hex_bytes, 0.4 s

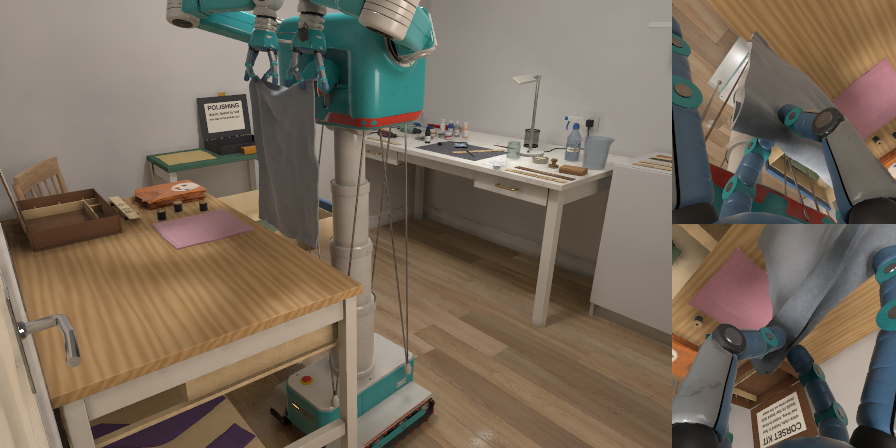R -209 108 1422, -15 98 -11, -77 -19 -61, 7, tips 0 -7 121, 75 0 122, 0 13 121, -76 0 122. L -77 110 1242, -15 98 -10, -77 -17 -61, 2, tips 0 4 123, 83 0 119, 0 -11 123, -75 0 122. Base. Camera 1383, -1 35 94, 100 2 0

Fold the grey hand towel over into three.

7FC895974800800800FFF8008008008008008008008008008008008007FC891974800800800FFF800800800800800800800800800800800800800800800
